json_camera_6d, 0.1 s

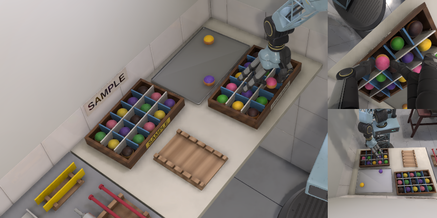R 420 -114 1871, 8 64 77, -99 16 -3, 38, tips 0 -31 176, 30 114 166, 0 30 178, -30 117 164. Base. Camera 1508, -13 -63 -77
{"arm": {"position": [0.420, -0.114, 1.871], "rotation": [0.145, 0.753, -0.641, -0.986, 0.163, -0.032], "gripper": 0.038, "thumb": [0.000, -0.031, 0.176], "index": [0.030, 0.114, 0.166], "middle": [0.000, 0.030, 0.178], "ring": [-0.030, 0.117, 0.164]}, "base": [0.000, 0.000, 0.000]}

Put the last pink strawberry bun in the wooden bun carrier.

{"arm": {"position": [0.421, -0.106, 1.880], "rotation": [0.145, 0.753, -0.642, -0.986, 0.163, -0.031], "gripper": 0.039, "thumb": [0.000, -0.032, 0.176], "index": [0.030, 0.113, 0.167], "middle": [0.000, 0.031, 0.178], "ring": [-0.030, 0.116, 0.165]}, "base": [0.000, 0.000, 0.000]}
